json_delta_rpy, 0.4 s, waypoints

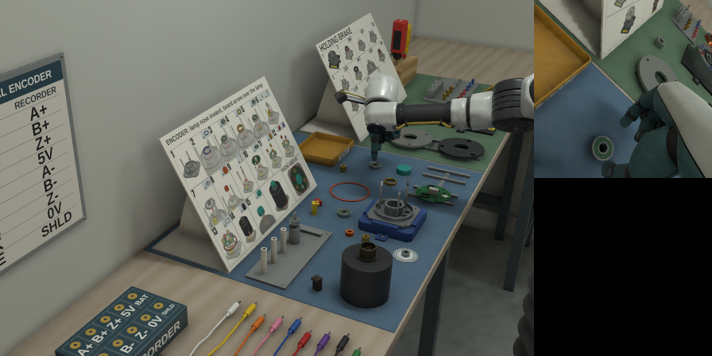R 295 -738 50, 0 0 -100, -34 -94 0, 28, tips 15 17 125, 15 77 125, 6 43 74, -9 41 66, -21 39 60. Base. Camera 627 846 797, -3 -89 -46, -100 3 0

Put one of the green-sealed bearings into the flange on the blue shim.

{"arm": {"position": {"x": 1.4, "y": 0.0, "z": -36.3}, "rotation": {"roll": -0.1, "pitch": 0.4, "yaw": -0.1}, "thumb": {"thumb_x": 0.0, "thumb_y": -0.1, "thumb_z": 0.0}, "index": {"index_x": -0.1, "index_y": 0.1, "index_z": 0.0}, "middle": {"middle_x": 0.0, "middle_y": 0.0, "middle_z": 0.1}, "ring": {"ring_x": 0.0, "ring_y": -0.2, "ring_z": -0.6}, "little": {"little_x": 0.5, "little_y": -0.8, "little_z": -0.8}}, "base": {"forward": 0.1, "left": 0.0, "turn_left": 0.0}}
